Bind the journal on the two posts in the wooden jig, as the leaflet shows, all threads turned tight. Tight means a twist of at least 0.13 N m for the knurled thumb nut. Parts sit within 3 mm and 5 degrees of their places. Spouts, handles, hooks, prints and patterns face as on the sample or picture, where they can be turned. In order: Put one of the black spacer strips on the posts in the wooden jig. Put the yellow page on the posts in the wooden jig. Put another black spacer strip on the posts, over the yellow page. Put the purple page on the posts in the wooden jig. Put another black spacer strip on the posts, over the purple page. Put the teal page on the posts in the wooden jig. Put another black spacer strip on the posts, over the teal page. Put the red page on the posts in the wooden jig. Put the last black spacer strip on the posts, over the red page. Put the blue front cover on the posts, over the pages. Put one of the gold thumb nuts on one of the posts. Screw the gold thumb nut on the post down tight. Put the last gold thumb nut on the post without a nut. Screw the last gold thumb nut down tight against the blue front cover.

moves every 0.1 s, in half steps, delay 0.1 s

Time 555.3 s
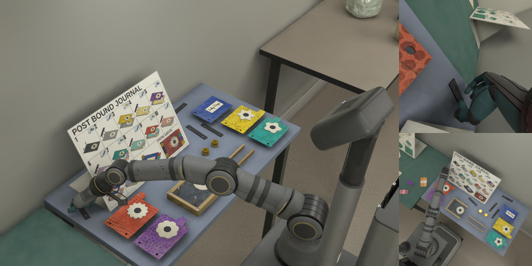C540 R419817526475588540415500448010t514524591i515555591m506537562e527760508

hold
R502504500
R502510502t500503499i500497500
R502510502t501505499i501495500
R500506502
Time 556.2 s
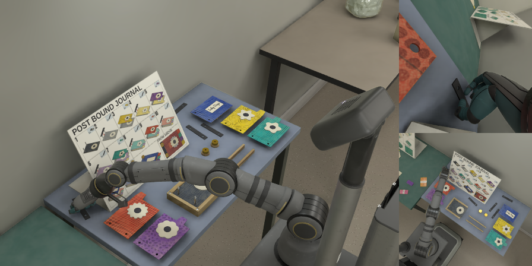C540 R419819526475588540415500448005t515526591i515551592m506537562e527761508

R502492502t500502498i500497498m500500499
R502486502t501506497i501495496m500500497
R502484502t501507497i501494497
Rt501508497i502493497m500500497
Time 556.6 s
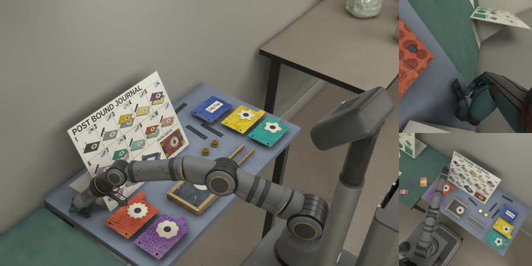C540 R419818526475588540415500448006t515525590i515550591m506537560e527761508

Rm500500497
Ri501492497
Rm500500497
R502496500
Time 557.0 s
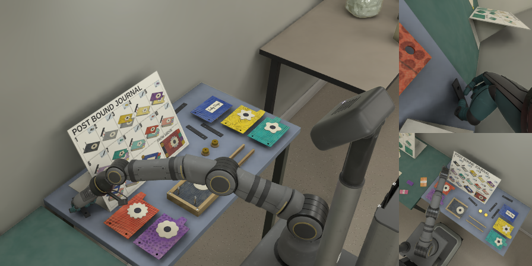C540 R419817526475588540415500448005t515526590i515550592m506537557e527760508

R506482494500498500500
R514464488i502492495m500500498
R531448471500496500500
R550444454500494500500
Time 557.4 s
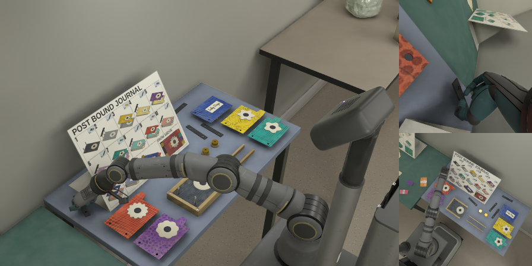C540 R420813525475588540415500447005t515526590i515550592m506537555e528757507

R574446439500490500500m500501498
R590454435500488500500
R604464438500488500500
R610470444500488500500
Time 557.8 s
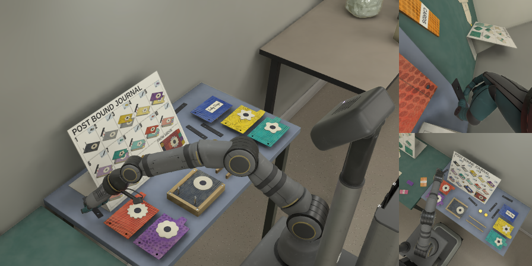C540 R433805515472588539418499443006t515525590i516550592m506538553e538739506

R617476456500488498500
R621482468500488498500
R623486482500486498500
R624490496500486500500
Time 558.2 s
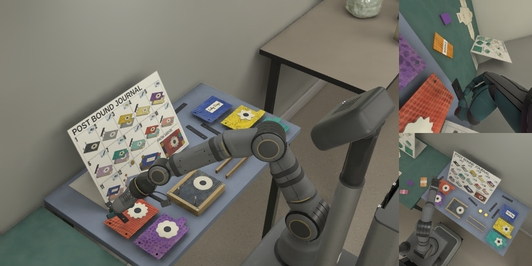C540 R453801507469588537422499437006t515525590i516550592m506538552e555725505

R616494512500488500500e598466507
R609496524500490500500
R599498535500490498500
R596500545500488498500
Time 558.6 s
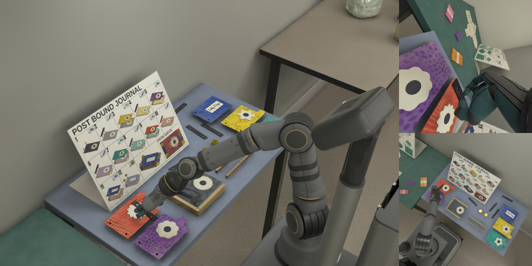C540 R474800509466587535427500432006t515525590i516550592m506538552e572718507

R594500557500488500500
R594502569500488502500
R593502579498490502500
R583506583498490500500
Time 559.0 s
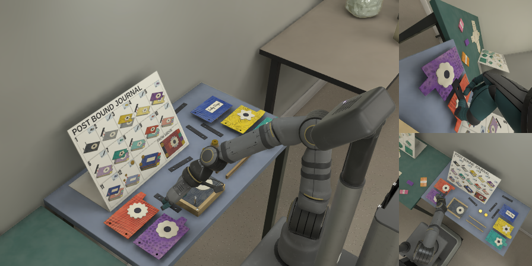C540 R490800519464587533432500427006t515525590i516550592m506538552e586717509

R569508580500492500500
R550514564
R532514547
R515510526
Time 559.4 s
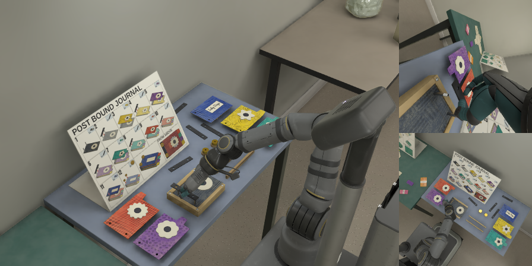C540 R502802532462587531435499424006t515525590i516550592m506538552e597720515

R506504512
hold
hold
hold
hold
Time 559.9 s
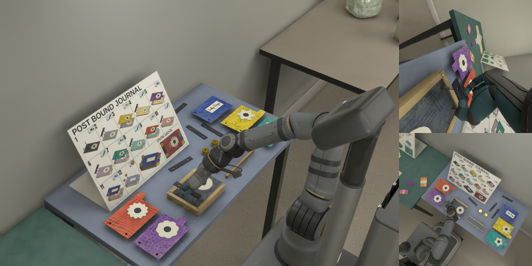C540 R503803534462587532435500424006t515525590i516550592m506538552e598721516

hold
R498500502
R496500502
hold
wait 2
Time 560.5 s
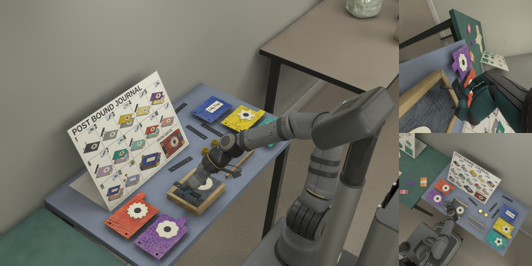C540 R503803534463587532435500424006t515525590i516550592m506538552e597721516

R500502500500498500500
R498506500500498502500
R498508500
hold
R500506500
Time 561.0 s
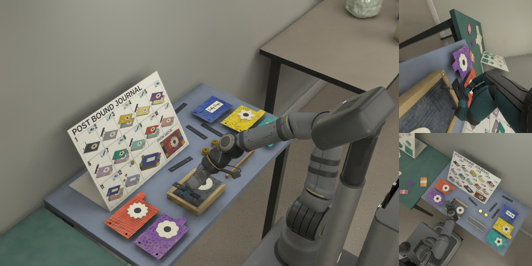C540 R502804534462587531436499423006t515525590i516550592m506538552e598721518

R500508500
R500508502
R500508502
hold
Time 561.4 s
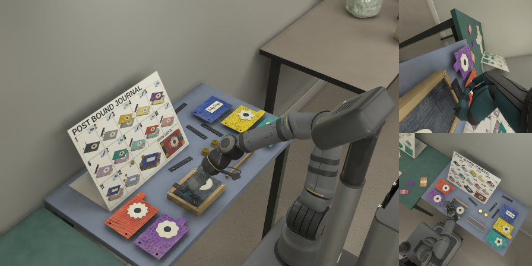C540 R502805534462587531436499423006t515525590i516550592m506538552e598722519

hold
hold
R500508500
R500516500
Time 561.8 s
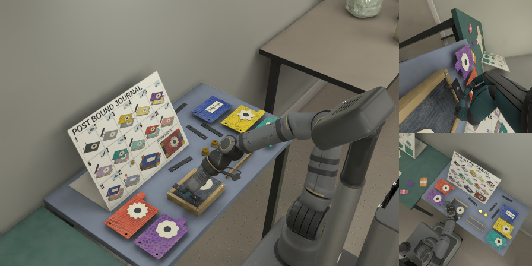C540 R502806534462587531436499423006t515525590i516550592m506538552e598722519

R500522500
R500526500
R500522498t500508497i500494498
R500520498
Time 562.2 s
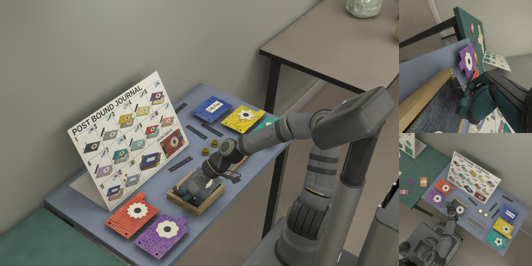C540 R503810534461587531436499423000t515529589i517543588m506538552e597724522

R498512496
Rt501507498i500498500
hold
hold
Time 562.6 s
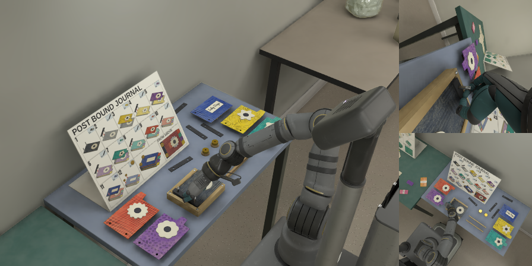C540 R503812534462587532436499424000t514529590i517541588m506538552e597725524

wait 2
Rt501504498i499504501m500500502
Rt500497501i498512503m500499504
Rt500492501i498517503m499499508
Rt500492501i498516502m500499505
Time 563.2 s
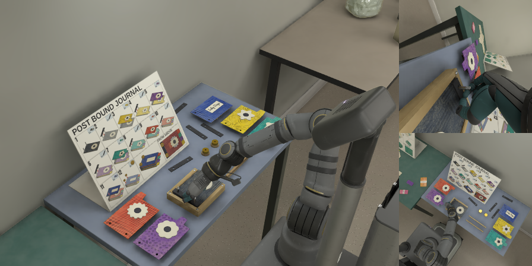C540 R503812534462587531436499423000t514528590i516544589m506537554e597725524

Rt500493501i499509501m500500505
Rt500497499i499503500m500500504
Rt500500499
R500498502
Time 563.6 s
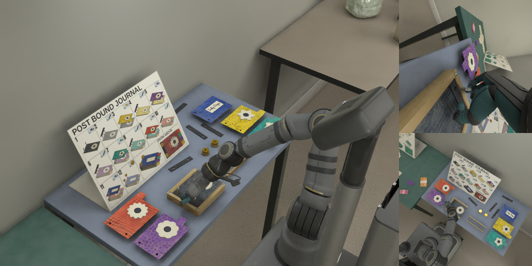C540 R502812534462587531436499423015t514520591i514559592m505536561e597725524

R500488502
R500476502
R500462502
R500454502e501478458
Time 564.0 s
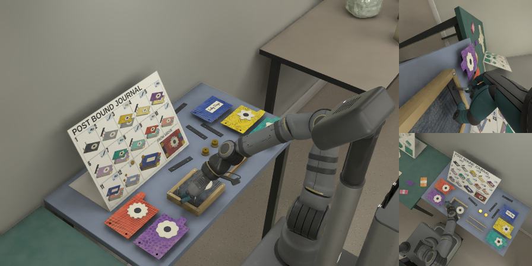C540 R502810534462587531436499423014t514521590i514559591m505536563e597724522

R500454500
R500460500
R500474500
R500486502
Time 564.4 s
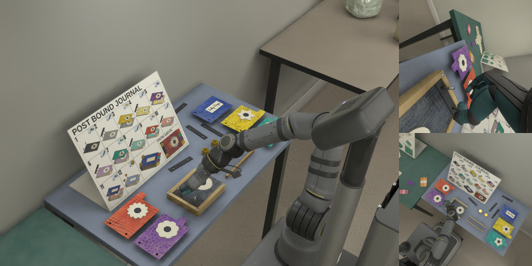C540 R503802534462587531436499423014t514521590i514559591m505536563e598721516

hold
hold
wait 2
Rt500496504i499506503m500501503
Rt500482511i499523506m499511520
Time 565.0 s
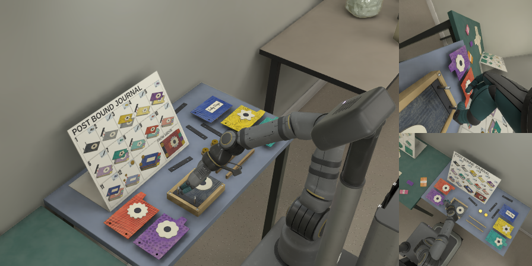C540 R503801534462587531436499423014t514521591i514559592m505536563e598720514

Rt500465510i502541503m498539534
Rt499457498i503541496m498566525
Rt498465488m499564507
Rt497480488i503514493m500541494
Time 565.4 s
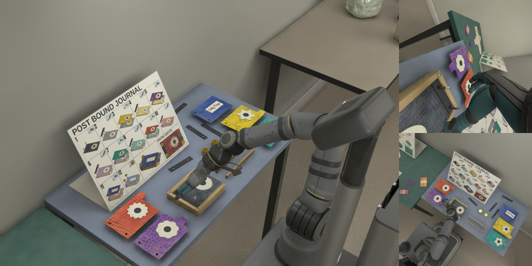C540 R503801534462587531436499423081t514482600i515601595m503583599e598720514

Rt499492493
Rt500497496
Rt501499498 B500499500
B499493500
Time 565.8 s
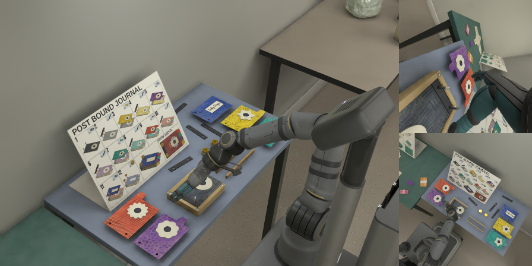C540 R503801534462587531436499423081t512469590i517610590m503610591e598720514

B498481501
B497466501
B496454501
R502500504 B496445501
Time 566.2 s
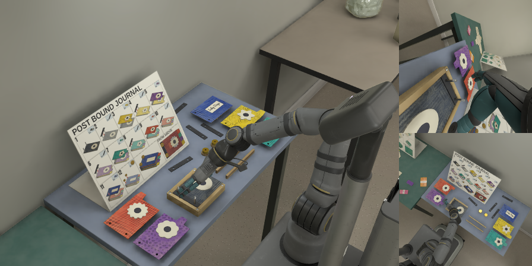C540 R509801541462587531436499423081t513469589i517610590m503610591e603720520

B495440501
B495438502
B495439502
B495444501
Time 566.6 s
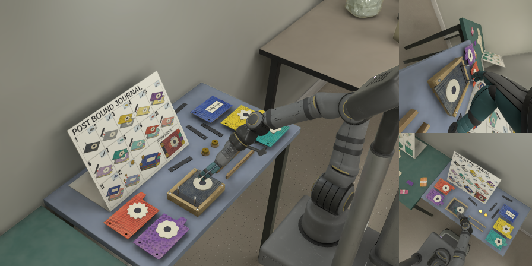C540 R526801560461587531436499423081t513469589i517610590m503610591e620720538

B495452501
B497464501
B498477501
B499490500
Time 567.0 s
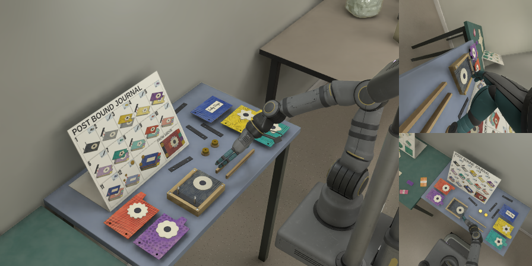C540 R539801574461587531437499423081t513469589i517610590m503610591e633720554

hold
hold
hold
hold
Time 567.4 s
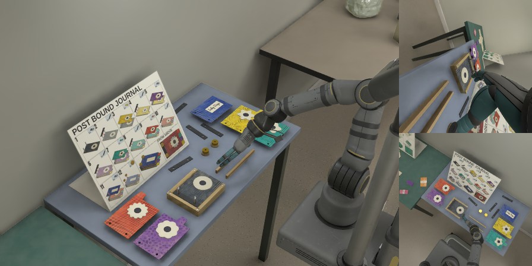C540 R540801574461587531437499423081t513469589i517610590m503610591e635720556

R500486502
R500474500
R500476500
hold
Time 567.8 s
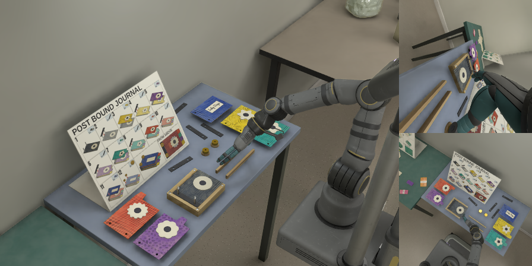C540 R540798574461587531436499423081t513469589i517610590m503610591e635720555

hold
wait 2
R500498504498502500500
R500496508494504500500
R499494516488510502500
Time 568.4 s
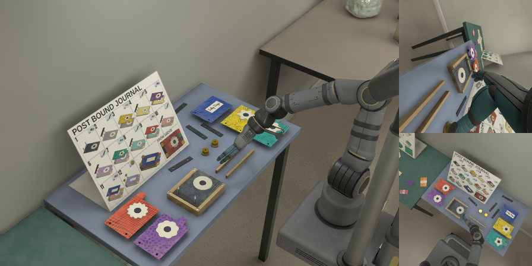C540 R540797574461587531436499423081t513469589i517610590m503610591e636719554

R499492524480516503500
R501490534470522503500
R501486542462526505500e501510522
R504486552456532505500e501512526
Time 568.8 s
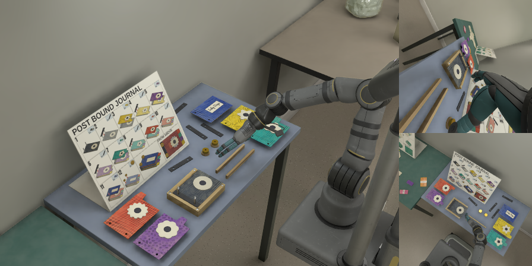C540 R540796578463589525430490429081t513469589i517610590m503610591e636720556

R506486564450536508500e499516532
R510490574444540508500e499520538
R515494586438542508500e497524542
R521500593434546508500e493526544
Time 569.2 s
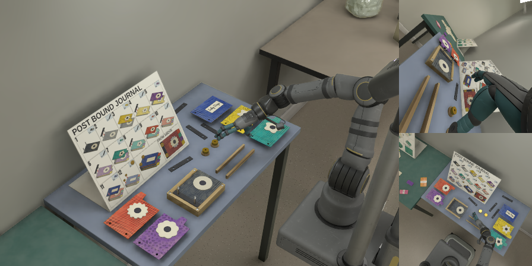C540 R541794589462592502417467455081t513469589i517610590m503610591e636723561

R527506603430548508500e490528546
R536514611430550508500e486532547
R546522619430550506500e482534549
R556530622432550506500e478536547
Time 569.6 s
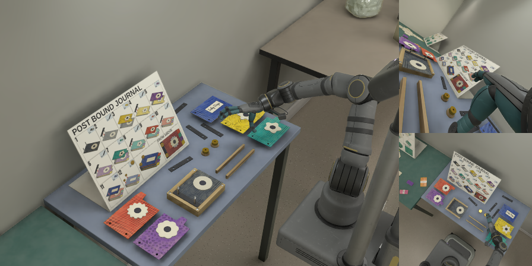C540 R546795606454586475412453499081t513469589i517610590m503610591e634728569

R564536622436548506500e474538547
R572540622440548506500e469540543
R578538617448546504500e463540539
R582532611454542502500e459538535
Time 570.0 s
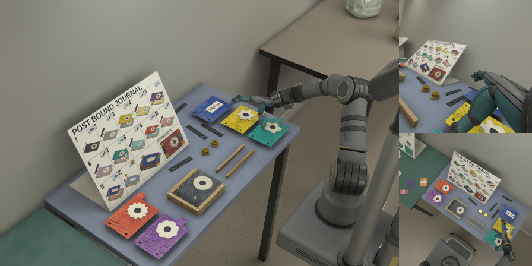C540 R556800627442570459420458542081t513469589i517610590m503610591e630735578

R582522603462538499500e457538531
R575508594468532497500e453536528
R567494582476526495500e451534522
R552480570484520495500e448532516
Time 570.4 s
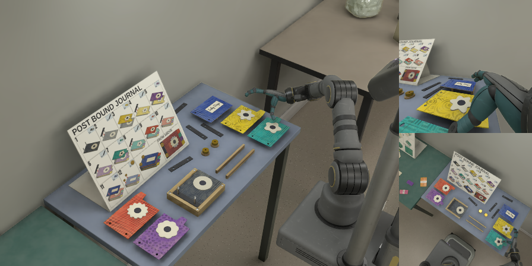C540 R569804644434561457430470565081t513469589i517610590m503610591e623742584

R538466559490512492500e448530510
R520454545494506490500e448528508
R501446530496500488500e450524504
R485442517498494488500e450522500
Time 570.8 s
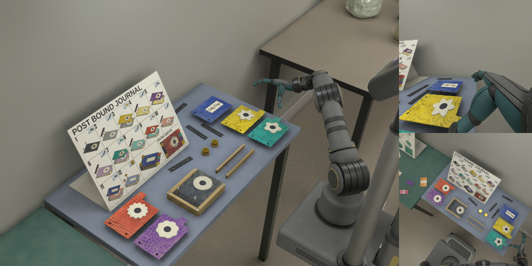C540 R576798655433561458435479573081t513469589i517610590m503610591e614747586

R472442505500490488500e454520498
R462444497500486488500e458520497
R454448488500486488500e460516495
R451454482500484488500e464514493
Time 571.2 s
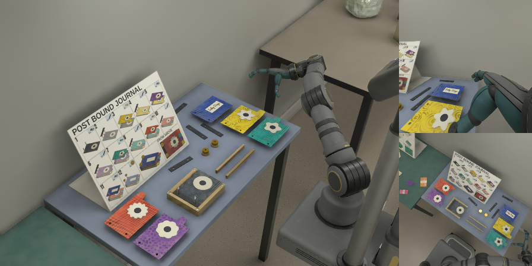C540 R571787656441566454429485569081t513469589i517610590m503610591e605751586

R453462480502486488500e468512493
R457470479502486490500e474510493
R465476481500488492500e480510495
R473484485500492494500
